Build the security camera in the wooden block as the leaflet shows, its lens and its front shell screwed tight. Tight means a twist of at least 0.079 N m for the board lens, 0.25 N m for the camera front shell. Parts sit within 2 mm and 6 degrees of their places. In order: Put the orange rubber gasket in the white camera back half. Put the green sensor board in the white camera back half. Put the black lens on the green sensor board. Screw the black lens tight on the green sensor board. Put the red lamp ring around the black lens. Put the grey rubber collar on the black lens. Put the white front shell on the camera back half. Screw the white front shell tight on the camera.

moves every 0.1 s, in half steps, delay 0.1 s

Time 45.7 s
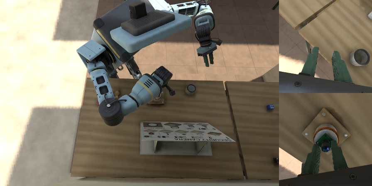C565 R533733356500600500463500407023e474675305 L616719400538574444417500444028e610698504

R500500500500392500500
R500500500500394500500
R500500500499394498500
R500500500499392498500e502510499
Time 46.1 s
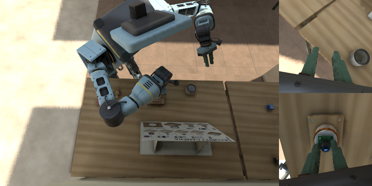C565 R533733356500600500541500409023e474679305 L616719400538574444417500444028e610698504

R500500500500392500500
R500502500500394500500
R500502500500394500500e502508499
R500500500499392498500
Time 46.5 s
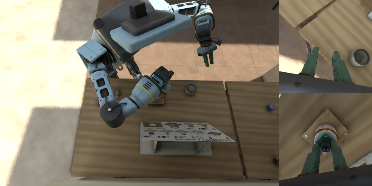C565 R533733356500600500594500467023e474681305 L616719400538574444417500444028e610698504

R500500500499392498500
R500500500500394500500
R500500500500394500500e502510499
R500500500500400500487
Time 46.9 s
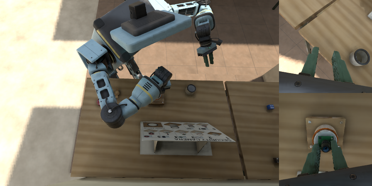C565 R533733356500600500589500545023e475683304 L616719400538574444417500444028e610698504

R500500500499442498500
R500500500500496500500
R500500500500550500500
R500500500500588500500e499484503
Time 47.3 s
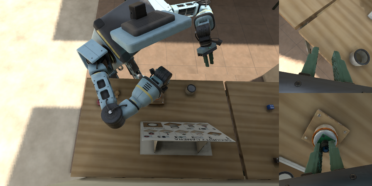C565 R533733356500600500574500567015e475684304 L616719400538574444417500444028e610698504

R500500500500604500500
R500500500501606502500
R500500500501608502500
R500500500500608500500e498486501
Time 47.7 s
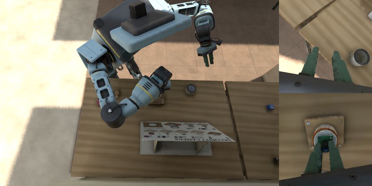C565 R533733356500600500600500497015e475682305 L616719400538574444417500444028e610698504

R500500500500606500500
R500500500500606500500
R500500500500608500500e499486503
R500500500500608500500
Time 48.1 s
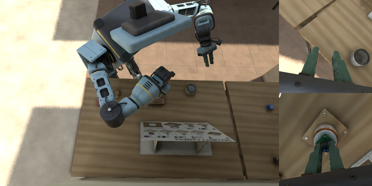C565 R533733356500600500567500426015e474679305 L616719400538574444417500444028e610698504

R501500502501606502500e499484503
R501500502503606501500
R501500502500608500500
R501500502500608500500e496482502
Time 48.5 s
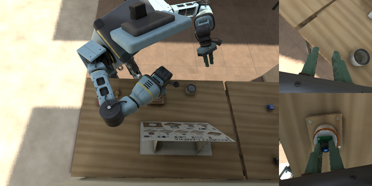C565 R533733356500600500493500400015e474676305 L616719400538574444417500444028e610698504

R501500502500606500500
R500500500502606499500
R500500500503608501500
R501500502501608502500e500482504
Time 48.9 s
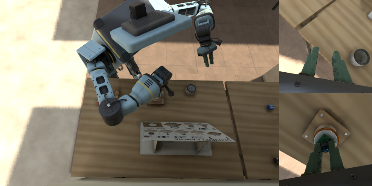C565 R533733356500600500424500436015e473673306 L616719400538574444417500444028e610698504

R501500502501608502500
R501500502500606500500
R501500502500606500500e498480505
R501500502500600500500
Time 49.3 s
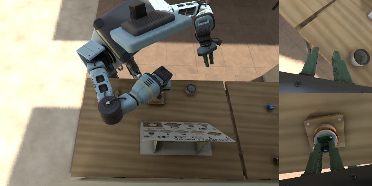C565 R533733356500600500401500510015e473668307 L616719400538574444417500444028e610698504

R501500502502564499500
hold
hold
hold
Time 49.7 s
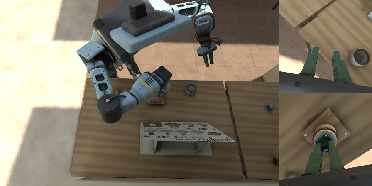C565 R533733356500600500412500547015e473667307 L616719400538574444417500444028e610698504

R501500502500494500514
R501500502500482500508
R501500502500446500500
R499500498500412500500e500514496
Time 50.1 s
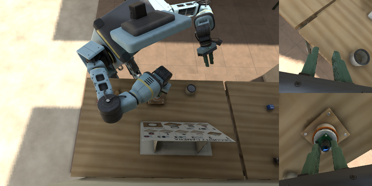C565 R533733357500600500407500537023e473668307 L616719400538574444417500444028e610698504

R499500498500396500500
R500500500500394500500
R500500500500392500500e499516494
R500500500499392498500
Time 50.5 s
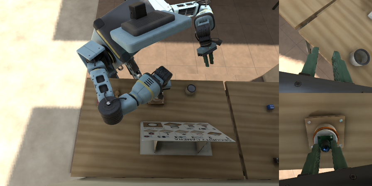C565 R533733356500600500407500462023e474672306 L616719400538574444417500444028e610698504

R500500500499394498500
R499500498500394500500e501512497
R502500499500392500500
R500500500499392498500
